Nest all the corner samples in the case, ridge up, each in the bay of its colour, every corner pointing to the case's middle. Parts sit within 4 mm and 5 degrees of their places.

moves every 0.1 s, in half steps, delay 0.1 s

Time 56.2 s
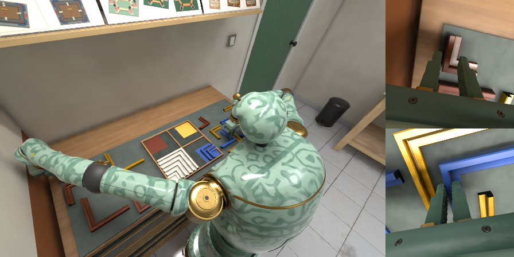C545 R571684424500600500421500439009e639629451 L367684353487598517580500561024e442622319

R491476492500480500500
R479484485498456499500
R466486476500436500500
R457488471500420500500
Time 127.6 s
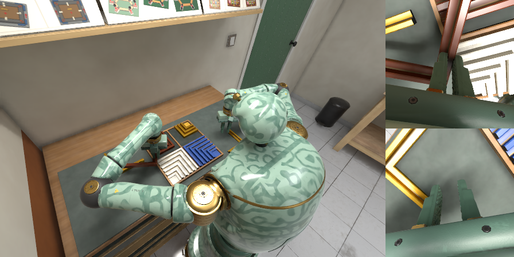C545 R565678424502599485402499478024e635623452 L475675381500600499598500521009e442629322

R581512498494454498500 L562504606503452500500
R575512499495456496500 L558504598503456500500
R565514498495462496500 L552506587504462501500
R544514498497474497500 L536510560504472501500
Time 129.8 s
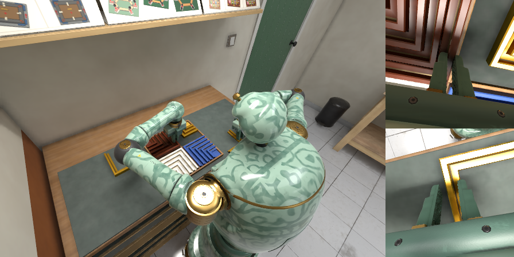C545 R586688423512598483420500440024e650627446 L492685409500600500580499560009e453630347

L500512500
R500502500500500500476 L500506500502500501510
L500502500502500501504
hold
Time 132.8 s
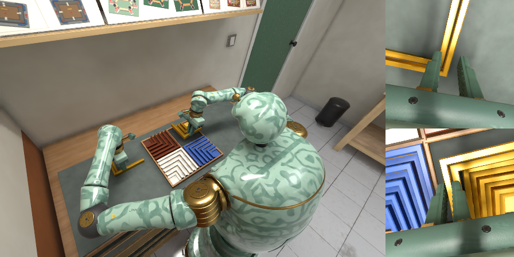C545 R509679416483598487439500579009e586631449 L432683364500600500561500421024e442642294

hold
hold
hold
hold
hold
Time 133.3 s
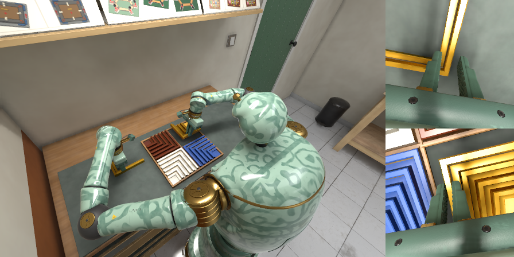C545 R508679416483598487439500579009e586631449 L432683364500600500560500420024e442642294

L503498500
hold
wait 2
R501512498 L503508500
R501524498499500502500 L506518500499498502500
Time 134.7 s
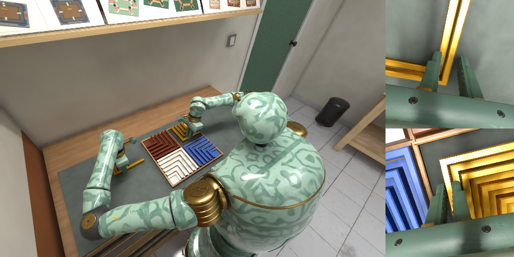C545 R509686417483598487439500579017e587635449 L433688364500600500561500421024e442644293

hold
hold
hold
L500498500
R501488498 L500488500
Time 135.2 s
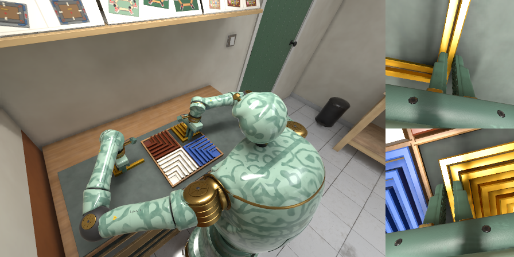C545 R509686417483598487439500579012e587635449 L433688364500600500561500421009e442644293

R501474498 L501474498
R501458498 L501460498
R503452500 L503452500
R507458501500498500500 L510460506
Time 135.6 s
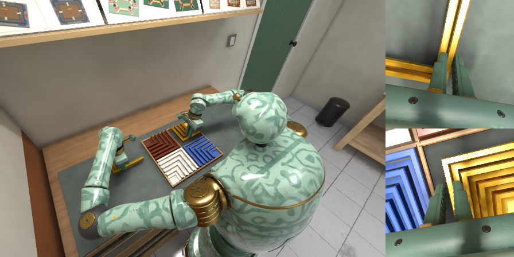C545 R509680417482598487439500579012e587633449 L433682364500600500561500421009e442642294

R515466505501494498500 L524472512
R533466510503486497500 L547482528
R548462515504478495540 L571484543
R561456518505474494540 L591486554
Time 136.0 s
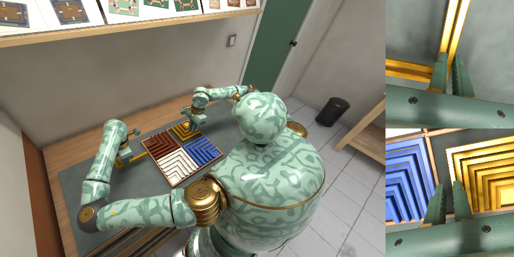C545 R515671419485598487432499573026e591625451 L442677370499600500561500421009e441639300

R567454520505472494540 L601486558
R571456522505470494540 L604488560
R571458522505468494540 L604492560e509498587
R571462522507468495518 L604494560
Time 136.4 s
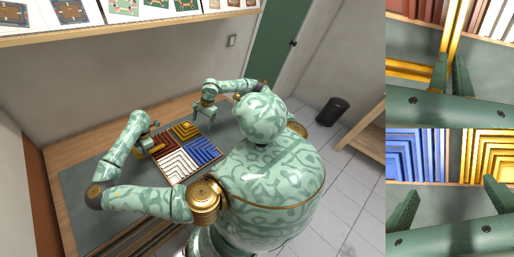C545 R529662424492599489418499557106e602617453 L464674383499600500561500421009e441637316

R570464520508470494500 L602496559
R570464520508470494500 L604496560
R570466520507470495500 L604498560
R570468523507470495500 L603502562e545500594
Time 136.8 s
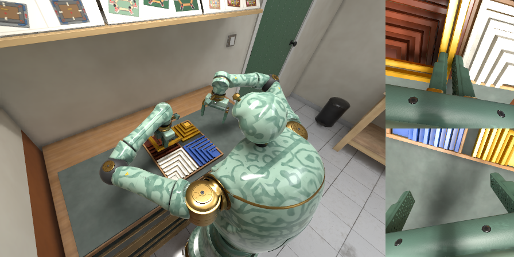C545 R542656428496600493408499540110e612612453 L483674394500600500561500421009e445635331

R568470522508470497500 L601504560501502498500e551506588
R564476518508472497500 L593506554e554504581
R557482517507476498500 L583508548e552504568
R539494513504482498500 L558512534
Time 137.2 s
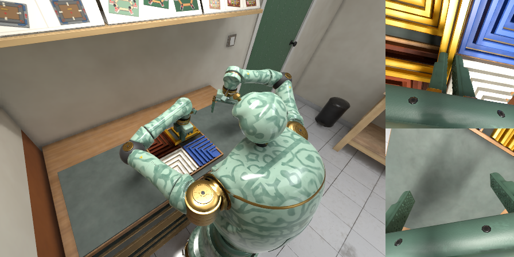C545 R557650433499600499402499518110e628607450 L506675407500600499560499420009e458634354

R523502507503490497500 L534514522
R510504501501496498500 L513510509
hold
hold
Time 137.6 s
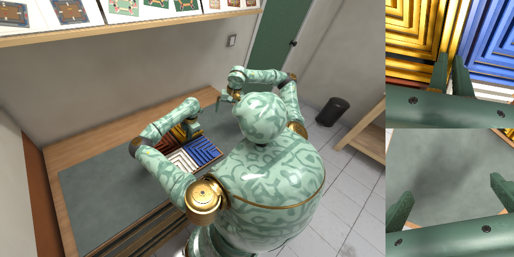C545 R560650434500600500401500513110e630607450 L510678410501600500560499420009e462636358

hold
hold
hold
L498500499
hold
L498498499
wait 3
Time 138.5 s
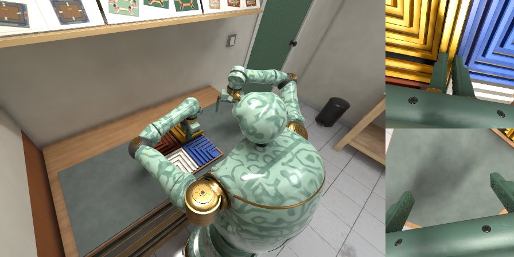C545 R560650434500600500401500513110e631607450 L510678410501600500560500420009e461636357

L500512500502500501500
L500526500
L503528500502500501500
L503520500
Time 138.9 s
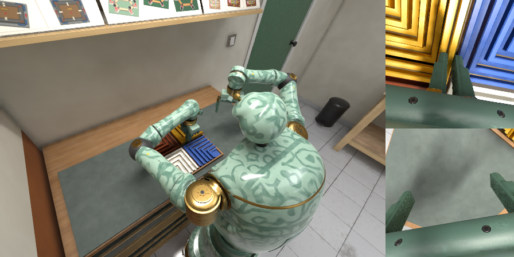C545 R560650434500600500401500513110e631607450 L510681410500600500560500420009e462638357

L502512501
L502508501
L500506500
L501504498500500500510
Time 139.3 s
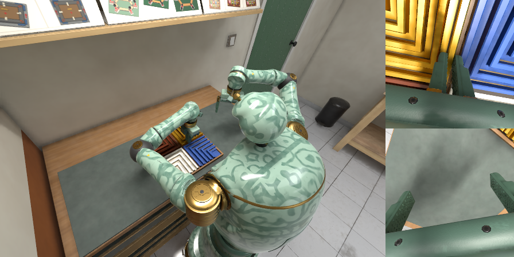C545 R560650434500600500401500513110e631607450 L510684410500600501560501420009e462641357

L501500498500500500504
hold
hold
L500498500
L500488500
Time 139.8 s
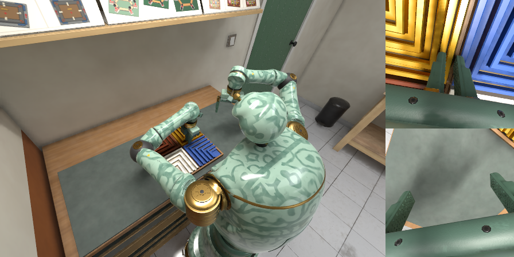C545 R560650434500600500401500513110e631607450 L510684410500600501560501420013e462641357

L500474500
L501460498
L500452497500498500500e497466503
L492456491500492500500e491470495
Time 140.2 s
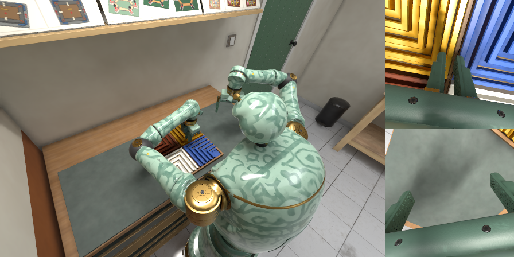C545 R560650434500600500401500513110e631607450 L510680411500600501560501420013e462637358

L481464479500484500500
L458464456500468500500
L438458437500452500540
L423452421498440499540
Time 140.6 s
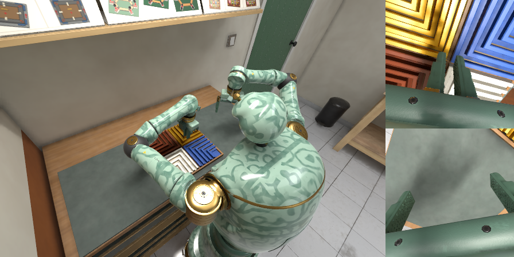C545 R560650434500600500401500513110e631607450 L506671406500600501570501429013e457630353

L414452410498432499540e442448390
L411454407498430499540e451456382
L411456407498430499540e462460375
L411458407498428499500e475462373
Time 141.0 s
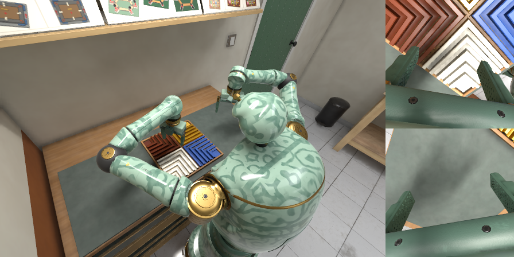C545 R560650434500600500401500513110e631607450 L488662388500600501595501468093e445619331

L409460406498428499500e485474371
L409464406497430500500
L412468409497430500500
L418474414498434499500
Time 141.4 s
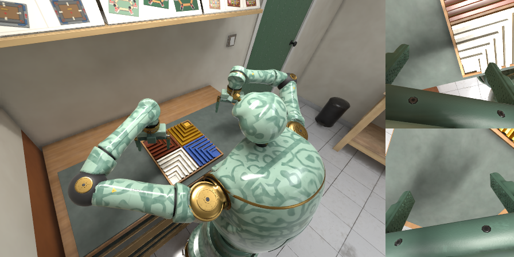C545 R560650434500600500401500513110e631607450 L467653367500600501597500525110e442613297

L428480425498442499500
L448492447497460500500
L469504468497476500500
L486506485
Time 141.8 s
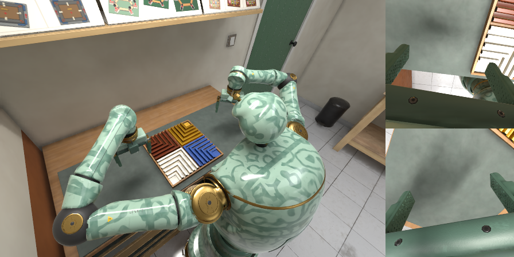C545 R560650434500600500401500513110e631607450 L454649353500600501581499558110e444615283

L497502495499496502500
hold
L500500500
hold
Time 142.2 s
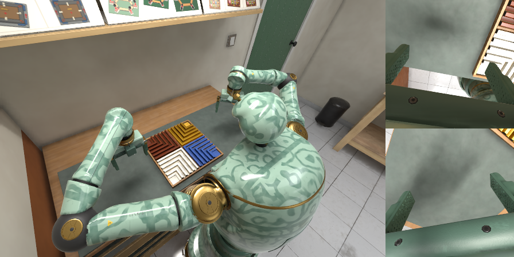C545 R560650434500600500401500513110e631607450 L453650352500600500579500561110e444615283

hold
hold
hold
hold
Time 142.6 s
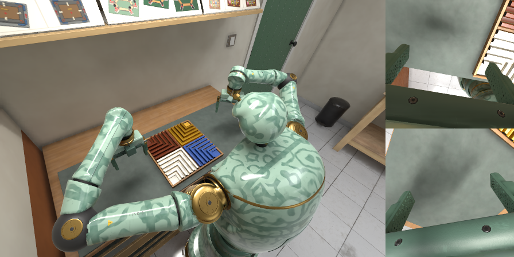C545 R560650434500600500401500513110e631607450 L452650352500600500579500561110e444615283

hold
hold
hold
hold
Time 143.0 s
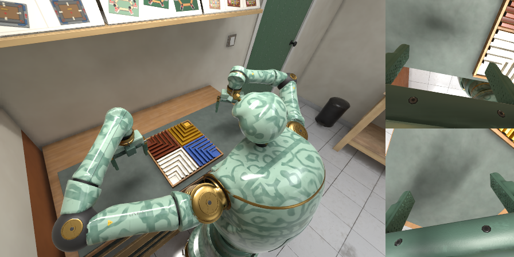C545 R560650434500600500401500513110e631607450 L452650352500600500579500561110e444615283

done
